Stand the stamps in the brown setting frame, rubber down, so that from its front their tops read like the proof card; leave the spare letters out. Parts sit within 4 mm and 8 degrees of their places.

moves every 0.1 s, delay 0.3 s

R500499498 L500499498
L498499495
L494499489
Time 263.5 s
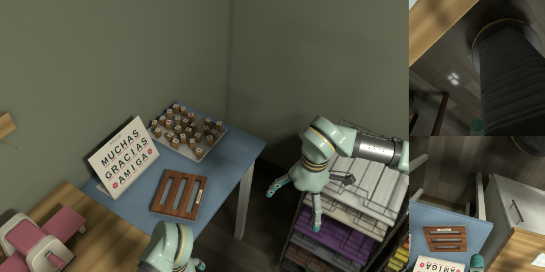C547 R563711385500600500430500428142t500418647i571541647m429541647e629661361 L485733335500600500570500572142t500582647i571459647m429459647e455681271

L487499478
R500498498 L479498467
L472498456
L467499449
L464499444
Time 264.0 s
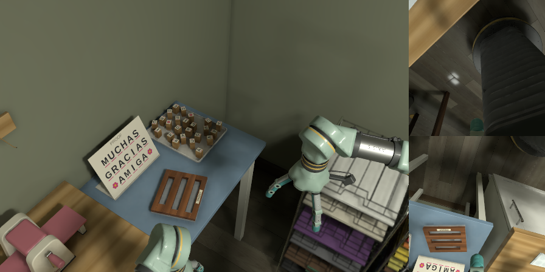C547 R563711385500600500430500428142t500418647i571541647m429541647e629661361 L483733332500600500570500572142t500582647i571459647m429459647e454681268

L463499442
L463499442
L464499443
L467500447
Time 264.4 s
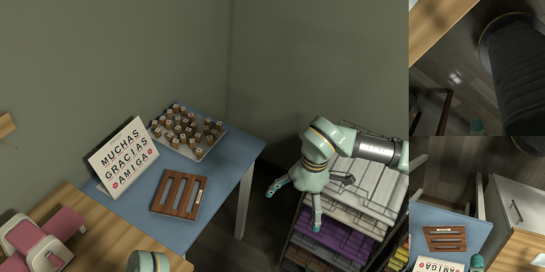C547 R563711384500600500430500428142t500418647i571541647m429541647e629661361 L473733317500600500570500572142t500582647i571459647m429459647e446682253

L470499453
L476499462
L483499472
L490499482
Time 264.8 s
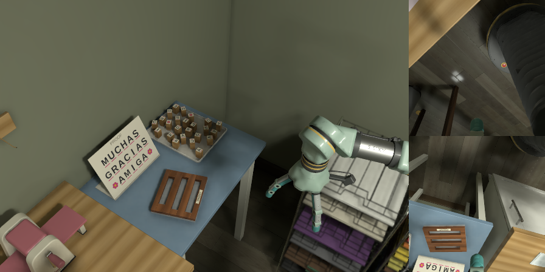C547 R563711384500600500430500428142t500418647i571541647m429541647e629661361 L461733299500600500570500572142t500582647i571459647m429459647e440684232

hold
hold
hold
hold
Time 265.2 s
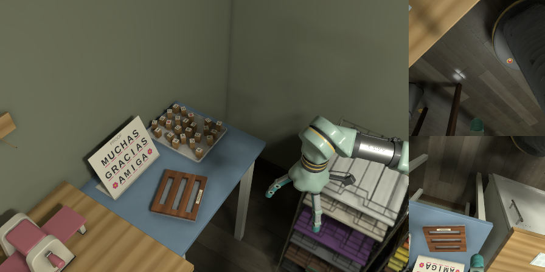C547 R563711384500600500430500428142t500418647i571541647m429541647e629661361 L454733289500600500570500572142t500582647i571459647m429459647e439685221

hold
hold
L501498498
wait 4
R502499499
R504498500500502500500
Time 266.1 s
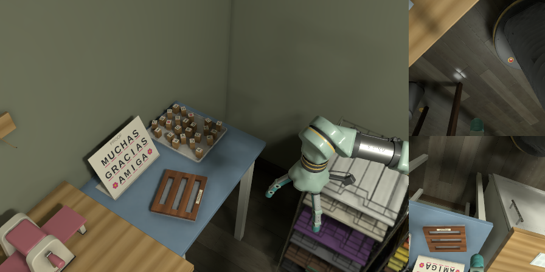C547 R563711384500600500430500428142t500418647i571541647m429541647e629661361 L454732288500600500570500572142t500582647i571459647m429459647e439685220

R508498501501503500500
R513498502501505501500
R517498503501507501500
R522498504501509501500
R526498504500511502500
R529499505500513502500e522508493
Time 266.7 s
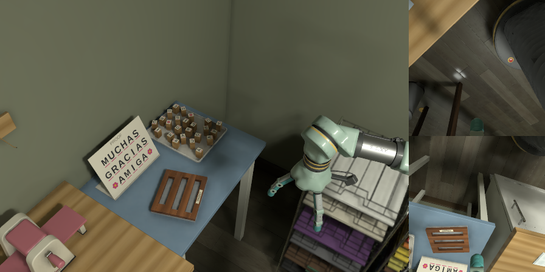C547 R565711385500600500428500430142t500418647i571541647m429541647e631662361 L454732288500600500570500572142t500582647i571459647m429459647e439685220

R533500504500514502500e525509491
R535502504500515502500e527511491
R537504503499516503500e529515491
R538507503498517503500
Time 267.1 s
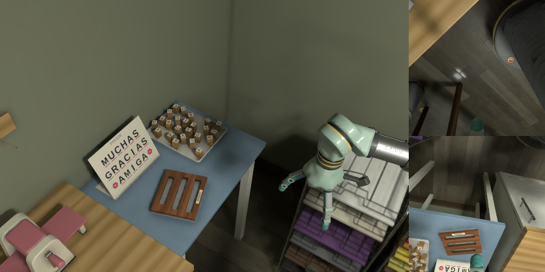C547 R573710387498600501421499439142t500418647i571541647m429541647e638664359 L454732288500600500570500572142t500582647i571459647m429459647e439685220

R538510501497518503500
R538514501496518503500
R536517499496518504500
R533520498495518504500
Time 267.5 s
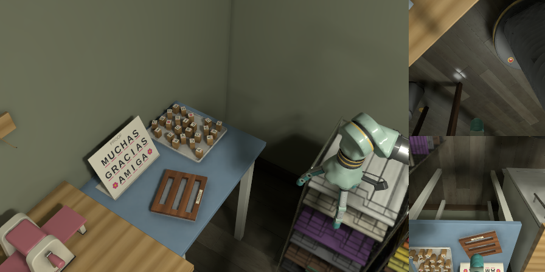C547 R584712388495600501411495454142t500418647i571541647m429541647e648669355 L454732288500600500570500572142t500582647i571459647m429459647e439685220

R529523496494518504500
R525525496493517504500e523538501
R520527495492516504500e520540504
R514529495492514503500e516542507
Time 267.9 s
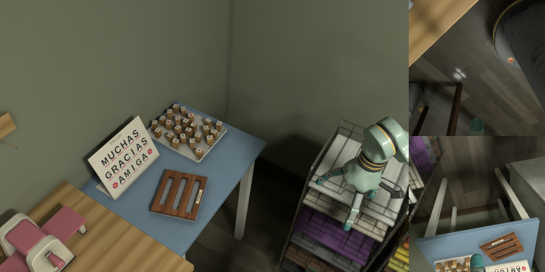C547 R596717389489599498404489474142t500418647i571541647m429541647e659679353 L454732288500600500570500572142t500582647i571459647m429459647e439685220

R509530494492512503500e511542510
R503530494492511502500e506542513
R497528493492510501500e502541515
R491526493493508501500e497539518
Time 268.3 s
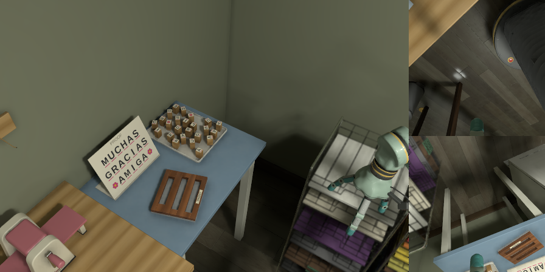C547 R603726387483598492402483493142t500418647i571541647m429541647e667692354 L454732288500600500570500572142t500582647i571459647m429459647e439685220

R487524493493507500500e492537521
R483521493494506499500e488534523
R480518493495505498500e484531525
R477515492497504497500e481525525
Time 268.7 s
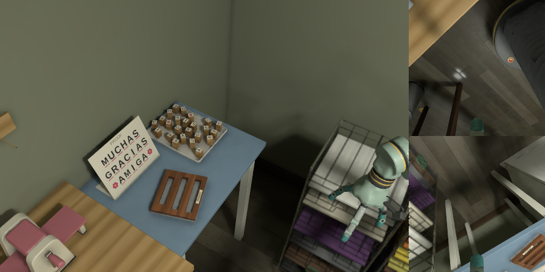C547 R603736386479597485402480507142t500418647i571541647m429541647e669706357 L454733288500600500570500572142t500582647i571459647m429459647e439686220

R476511493498503497500e478519526
R476508493499502496500e477514525
R476504493500502495500
R476502493502502495500
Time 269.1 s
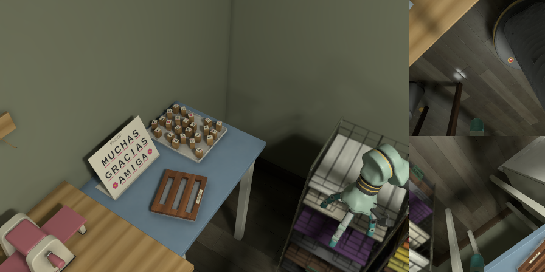C547 R597743384480596481403482514142t500418647i571541647m429541647e665716364 L454732288500600500570500572142t500582647i571459647m429459647e439685220

R477499494503502495500e473504521
R479497495504502495500e475498519 Le500499501
R481495495505502494500e476493516
R483493495506502494500e477489515 L500499498
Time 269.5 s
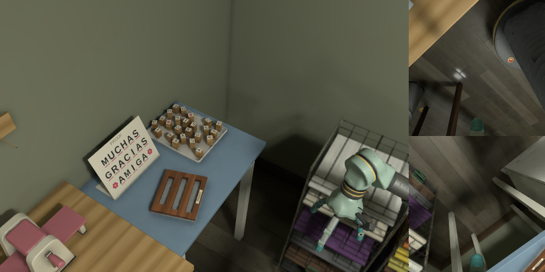C547 R589746382484597481402487516142t500418647i571541647m429541647e657720372 L454732288500600500570500572142t500582647i571459647m429459647e439685220

R484491495506503494500e478488514
R487491496506503495500e479488512
R489492497506503495500e482488510
R491492497506503496500e484488508
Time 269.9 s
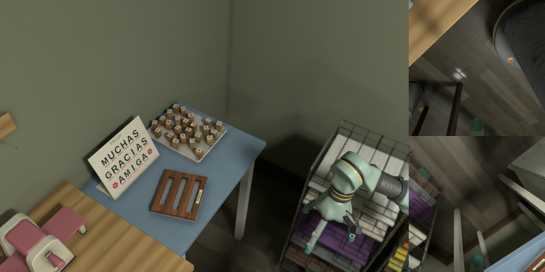C547 R583745381490598486402493518142t500418647i571541647m429541647e650719378 L454732288500600500570500572142t500582647i571459647m429459647e439685220

R492492497506502496500e486488507
R494492497505502497500e488488505
R495492498505502497500e491489504
R497494498504502498500
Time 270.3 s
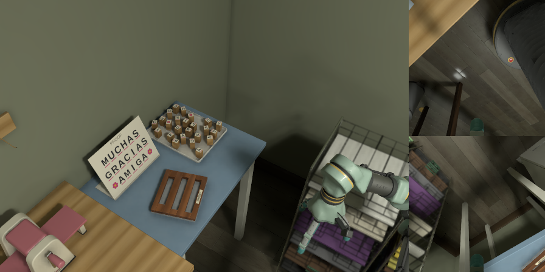C547 R579743380495600493402497521142t500418647i571541647m429541647e644715381 L454732288500600500570500572142t500582647i571459647m429459647e439685220

R498495498503502498500
hold
R499497499
hold
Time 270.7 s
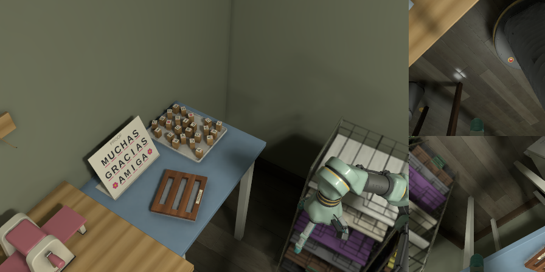C547 R577741380499600498403499523142t500418647i571541647m429541647e641712382 L454732288500600500570500572142t500582647i571459647m429459647e439685220

hold
hold
hold
hold
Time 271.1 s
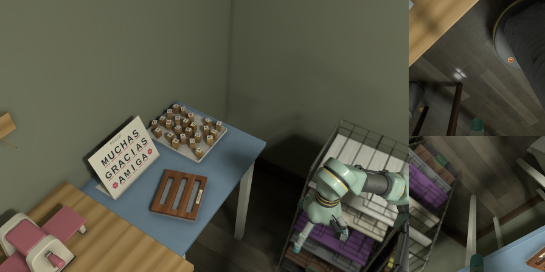C547 R577740380500600500403500525142t500418647i571541647m429541647e640711383 L454732288500600500570500572142t500582647i571459647m429459647e439685220

R501498498
R501497497
hold
R500498498
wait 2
B500499501
B503495503
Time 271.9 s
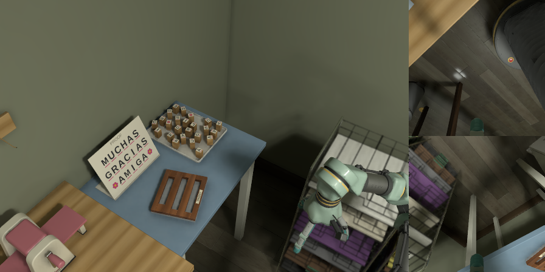C547 R577740380500600500403500525142t500418647i571541647m429541647e640711383 L454732288500600500570500572142t500582647i571459647m429459647e439685220

B507489508
B511481513
R501500503500500500500 B515474519
B520467523
B524461527
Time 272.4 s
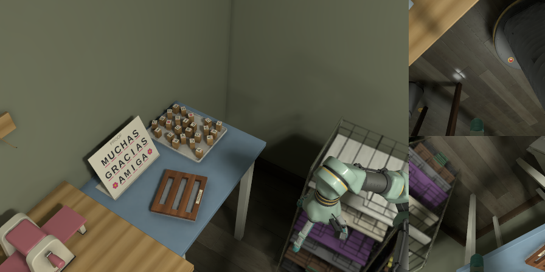C547 R576739381500600500403500523142t500418647i571541647m429541647e639711386 L454732288500600500569500573142t500582647i571459647m429459647e440685221

B527456531
B530452536
B533447539
B536444541
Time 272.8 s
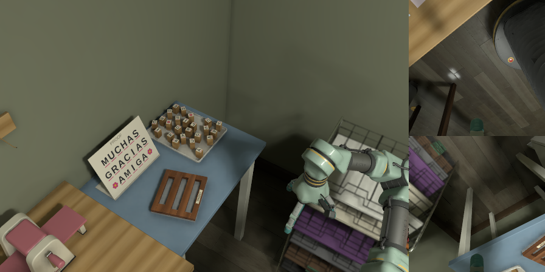C547 R571739397500600500401500517142t500418647i571541647m429541647e634711405 L455732296500600500564500577142t500582647i571459647m429459647e446685228

R501500500 B537441542
B538440543
B539439544
B539439544
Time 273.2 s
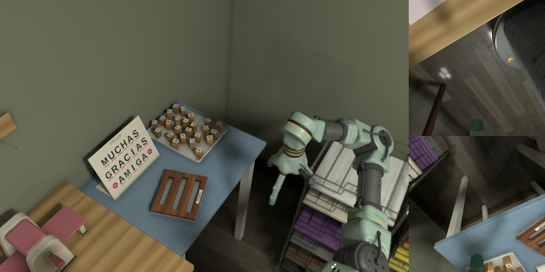C547 R560739423500600500400500506142t500418647i571541647m429541647e622710438 L457732309500600500555500584142t500582647i571459647m429459647e455685240

B538440543
B536442542
B535445540
B533448538
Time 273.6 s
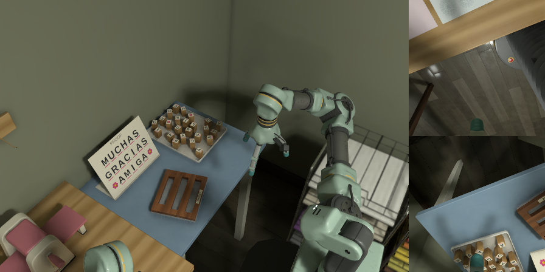C547 R544740451500600500400500493142t500418647i571541647m429541647e603711473 L456732325500600500544500590142t500582647i571459647m429459647e464685256

B530452534
B526457531
B522463527
B519469522
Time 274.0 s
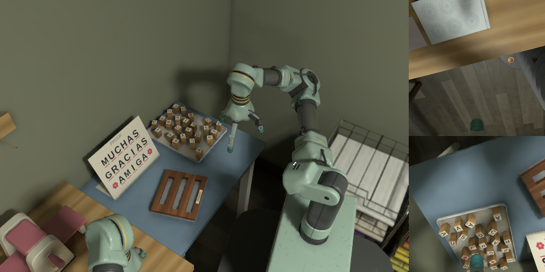C547 R526740474500600500402500481142t500418647i571541647m429541647e582711504 L454732339500600500533500595142t500582647i571459647m429459647e470685271

B515476517
B510483512
B506490507
hold
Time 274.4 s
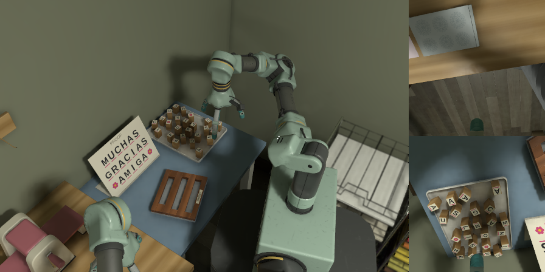C547 R513740489500600500404500473142t500418647i571541647m429541647e566710523 L452732348500600500525500597142t500582647i571459647m429459647e473685281

hold
hold
hold
hold
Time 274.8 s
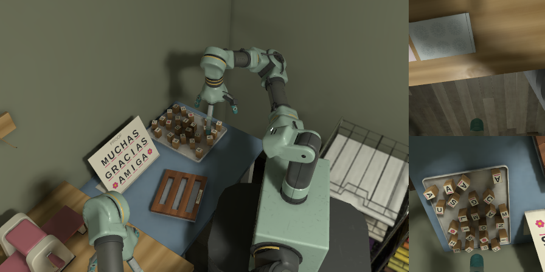C547 R508740493500600500404500471142t500418647i571541647m429541647e561710528 L450732351500600500522500597142t500582647i571459647m429459647e474685285

hold
hold
hold
Rt500503500i497498500m503498500
